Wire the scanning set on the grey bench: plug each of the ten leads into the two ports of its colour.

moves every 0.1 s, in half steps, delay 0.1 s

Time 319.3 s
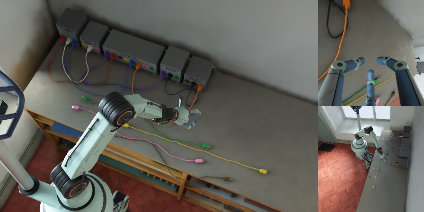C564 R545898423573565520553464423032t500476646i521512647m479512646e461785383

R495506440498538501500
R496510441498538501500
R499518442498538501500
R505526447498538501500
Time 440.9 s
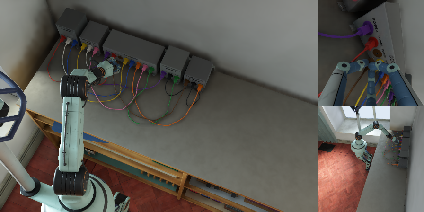C564 R439910511540558571583444499005t500486645i501501640m487509646e415803415

Rt499526482i495501499
R501500502
R504500507501502502500
R507500515504506502500t499526483
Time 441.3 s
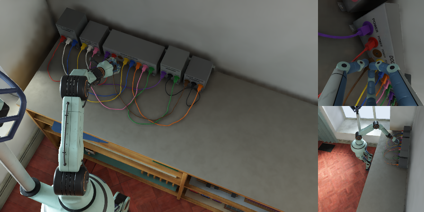C564 R439910511541558571583444498006t500485645i502502641m487509646e415804415

R507500518
R506500516503504500500
R506500513
R503500510
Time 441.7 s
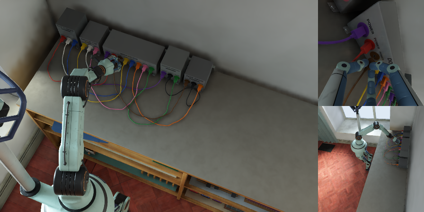C564 R440909515543556571583444494007t500485645i502503641m487509645e415806416

R505502509t499526483i496497498
R506502508t499526483
R504502507t499526483
R502500509t500526484i480486480m532480473
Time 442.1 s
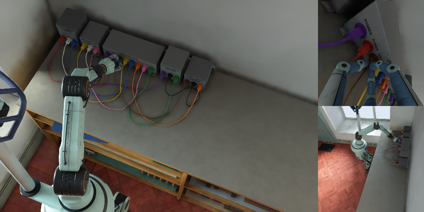C564 R441910516543556571583444494007t500485645i502503641m487508645e416808417

R503500510
R505500512
R506502513
R507502515i483489485
